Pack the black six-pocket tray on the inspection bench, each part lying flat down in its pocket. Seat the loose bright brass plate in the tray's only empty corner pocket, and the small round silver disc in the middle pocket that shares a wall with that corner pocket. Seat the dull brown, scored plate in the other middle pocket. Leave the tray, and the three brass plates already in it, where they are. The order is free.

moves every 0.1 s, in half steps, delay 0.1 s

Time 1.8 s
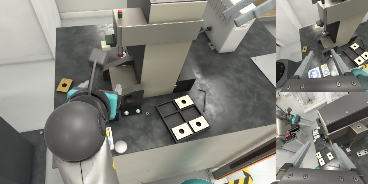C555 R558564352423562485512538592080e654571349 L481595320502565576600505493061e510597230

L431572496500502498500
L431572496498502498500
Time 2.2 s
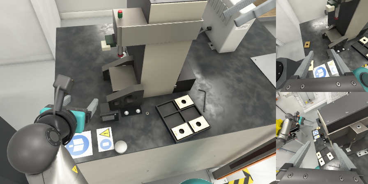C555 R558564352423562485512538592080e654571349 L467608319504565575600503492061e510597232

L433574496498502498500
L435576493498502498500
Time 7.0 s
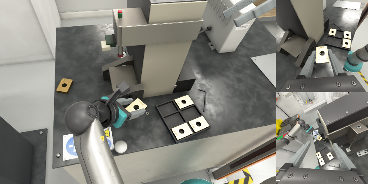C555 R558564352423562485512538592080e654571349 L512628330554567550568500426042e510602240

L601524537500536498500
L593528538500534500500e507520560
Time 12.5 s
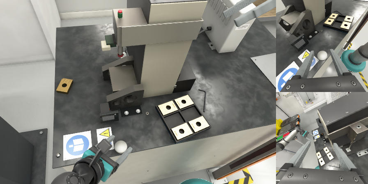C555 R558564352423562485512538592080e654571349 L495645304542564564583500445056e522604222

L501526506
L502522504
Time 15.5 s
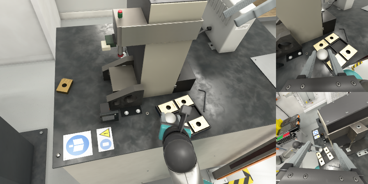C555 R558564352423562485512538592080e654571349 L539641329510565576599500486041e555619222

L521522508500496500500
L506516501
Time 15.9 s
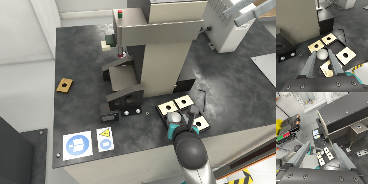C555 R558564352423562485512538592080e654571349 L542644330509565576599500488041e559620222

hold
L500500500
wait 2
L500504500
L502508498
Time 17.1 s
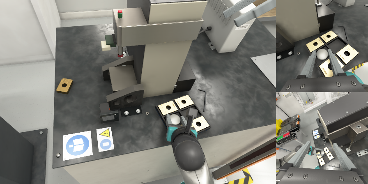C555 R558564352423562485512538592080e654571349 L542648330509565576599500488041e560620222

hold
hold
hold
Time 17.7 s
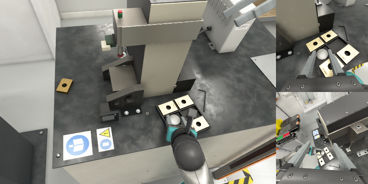C555 R558564352423562485512538592080e654571349 L542649330509565576599500488047e560620222

hold
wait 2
L500486498502500500500
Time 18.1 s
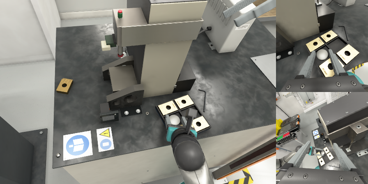C555 R558564352423562485512538592080e654571349 L542649330509565576599500488046e560620222

L498470496504500500500
L493458491510504499500
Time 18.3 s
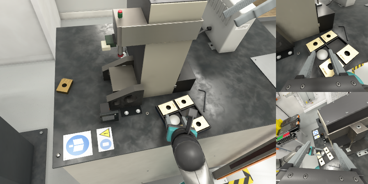C555 R558564352423562485512538592080e654571349 L542647330509564576599500488046e560619221

L490452485520508500534
L488452479528512499500
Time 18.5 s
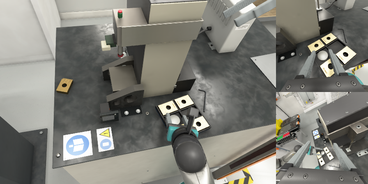C555 R558564353423562485512538592080e654571349 L541642329511560579599500486046e558617217

L485458476532514498500
L481466476532512498500
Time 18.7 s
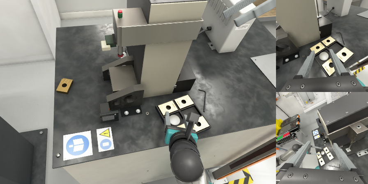C555 R558564352423562485512538592080e654571349 L540638327514553583598501482055e556614214

L477470476530508499500
L473472475532506496500e505478475
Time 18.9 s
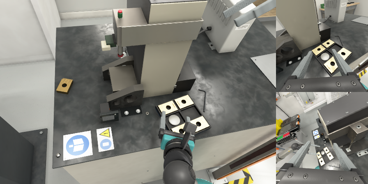C555 R558564352423562485512538592080e654571349 L538633323519541589597504477078e552607206

L467472472534502494500
L456472467536498494500
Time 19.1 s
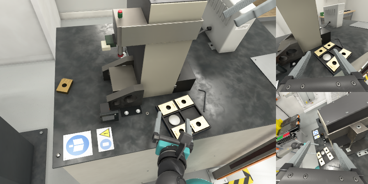C555 R558564352423562485512538592080e654571349 L534630320521530593597505476080e555606205

L445470462535494492500
L433472459535488490500
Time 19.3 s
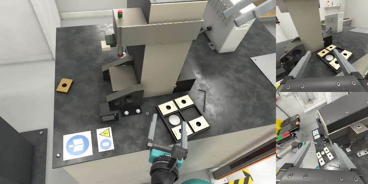C555 R558564352423562485512538592080e654571349 L529627316521517596597505478080e560608206

L422476457533482490500
L415480460527476489500
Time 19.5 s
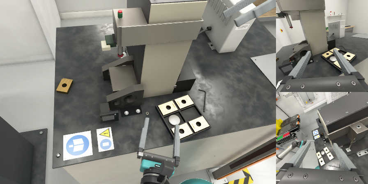C555 R558564352423562485512538592080e654571349 L521624311516504599599504484080e563611209

L411482464523474489500
L408486468521470490500
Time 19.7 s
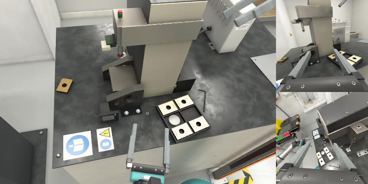C555 R558564352423562485512538592080e654571349 L511622307506494600600501494080e564613212

L404488473519468488500
L401488483515466488500
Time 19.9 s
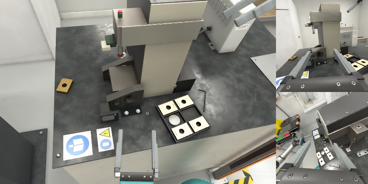C555 R558564352423562485512538592080e654571349 L501621303495486599600497505080e564616215

L399490494511464491500
L400490508507464489500
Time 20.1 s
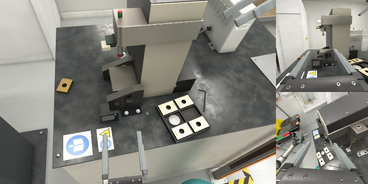C555 R558564352423562485512538592080e654571349 L490619302482481596598492517080e562618219

L402490521503464490500
L404490539499464490500
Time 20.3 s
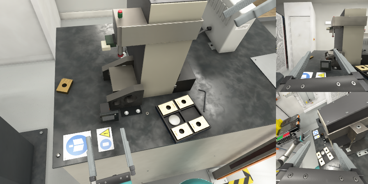C555 R558564352423562485512538592080e654571349 L479618303468480593595488530080e560620223

L406492555497464488500
L413494568492464487500
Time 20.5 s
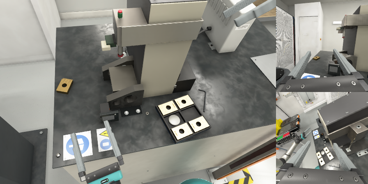C555 R558564352423562485512538592080e654571349 L469617308455481588589484542080e555622227

L424494575490468487500
L436496576489472489500
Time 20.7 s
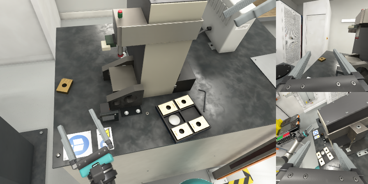C555 R558564352423562485512538592080e654571349 L459616315444486582582481554080e548622230

L446500573487474489500
L450504576486476487500e379448512
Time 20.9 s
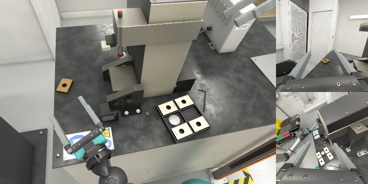C555 R558564352423562485512538592080e654571349 L452616323435492576576480562080e537619231

L453510580484478486500e380446538
L456520588478478484500e393450569
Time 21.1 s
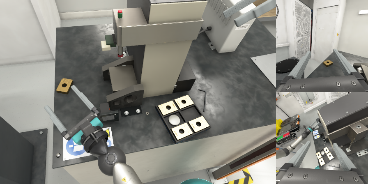C555 R558564352423562485512538592080e654571349 L447616332429498570569479569080e525613235

L460528589474478483500e414456593
L465538583472480483500e442466603
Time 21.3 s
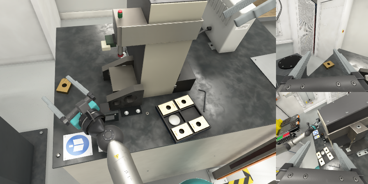C555 R558564352423562485513538592080e654571349 L442619342423508564562482577080e515609245

L474548573470482481500e466476607
L485558564468486482500e483484601
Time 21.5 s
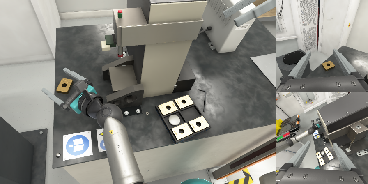C555 R558564352423562485513538592080e654571349 L438623350419520556554486583080e511606257

L496564555467490480500e499488593
L501562540473492479500
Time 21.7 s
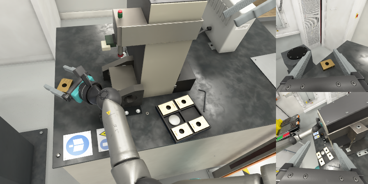C555 R558564352423562485512538592080e654571349 L436628355418529550550491586080e511606262

L503554526480492480500
L503540512486492485500
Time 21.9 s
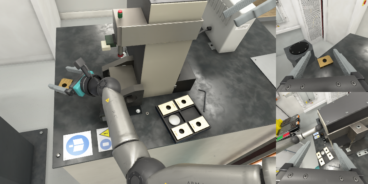C555 R558564353423562485512538592080e654571349 L436637360420542542545497589080e512604275

L503522506493494491500
L502510502
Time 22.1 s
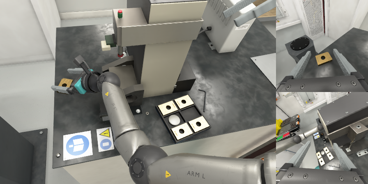C555 R558564353423562485512538592080e654571349 L436640361421548538543499590080e513604278

hold
hold
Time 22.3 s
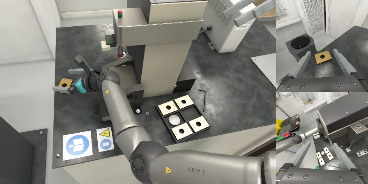C555 R558564352423562485512538592080e654571349 L437641361421549537542499591080e513604278

hold
L500502502500496500496
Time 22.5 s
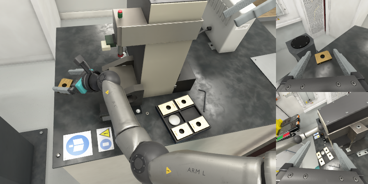C555 R558564352423562485512538592080e654571349 L437641361421549537542499591080e513604278

L498506502500490500500
L498510502500482500500
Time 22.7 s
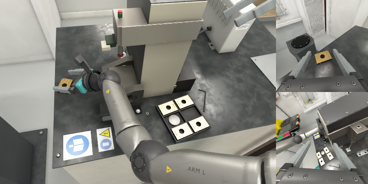C555 R558564352423562485512538592080e654571349 L437642361420549535540499592076e513604279

L496514502500478500500
L498516502500476498500
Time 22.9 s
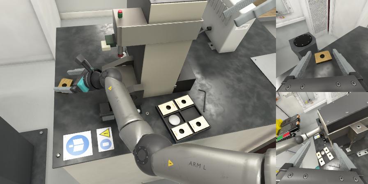C555 R558564352423562485512538592080e654571349 L436643362418549529533499594076e515604283

L500516500500476498500
L500514500500480496500
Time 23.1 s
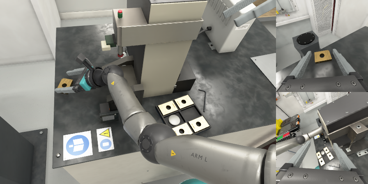C555 R558564352423562485512538592080e654571349 L436645362416550522524499597076e517603289

L500514500497486494500
L500512500498492496500
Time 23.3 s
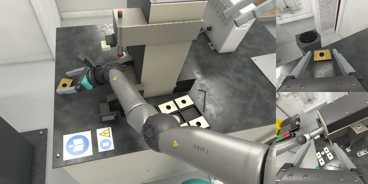C555 R558564352423562485512538592080e654571349 L436646362416551516517499598076e520600294

L502510500500496496500
L502506500
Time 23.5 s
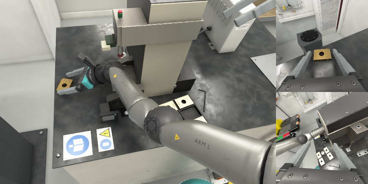C555 R558564352423562485512538592080e654571349 L436648361416553513515499599076e521598298

hold
hold
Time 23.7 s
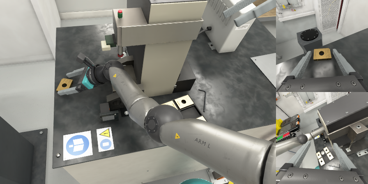C555 R558564352423562485512538592080e654571349 L436648361417554513515499599076e521598299

L500500500500500500460
L500500500500500500460
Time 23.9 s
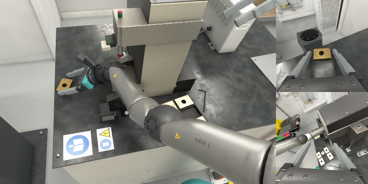C555 R558564352423562485512538592080e654571349 L436648362417554513515499599069e521598299

L500500500500500500460
L500500500500500500460
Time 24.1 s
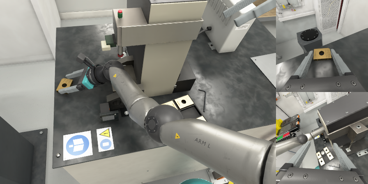C555 R558564352423562485512538592080e654571349 L436648361417554513515499599062e521598299

L500500500500500500490
L500500500500500500490
L500500500500500500490
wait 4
L500496498500502502500
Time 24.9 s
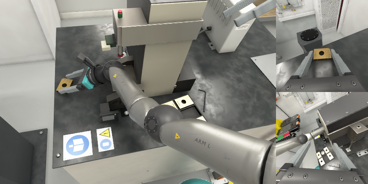C555 R558564352423562485512538592080e654571349 L436648361417554513515499599061e521598299

L500490496500506502500
L499480490500512504500
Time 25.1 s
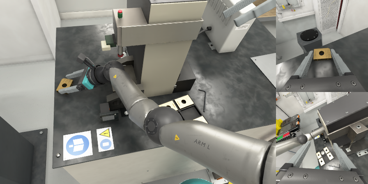C555 R558564353423562485512538592080e654571349 L436648361417553515517499599061e520600296

L504472483500518504500
L515462472500522504500
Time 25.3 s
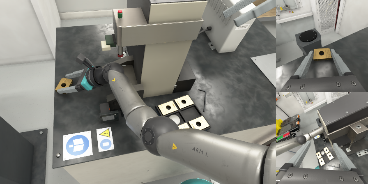C555 R558564353423562485512538592080e654571349 L437645359417552520523499597061e518603288

L526452463502520502500
L539444453500516502500
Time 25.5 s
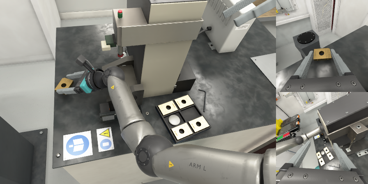C555 R558564352423562485512538592080e654571349 L440640356419551527531499595061e514606277

L550440448500512502500
L560440443500508500500e484500413
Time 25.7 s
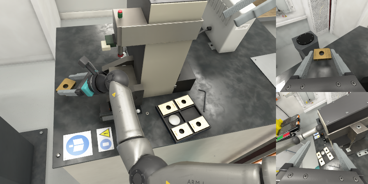C555 R558564352423562485512538592080e654571349 L445634350420551531536499593061e511606266

L566444442500504500500
L570452440500502500500
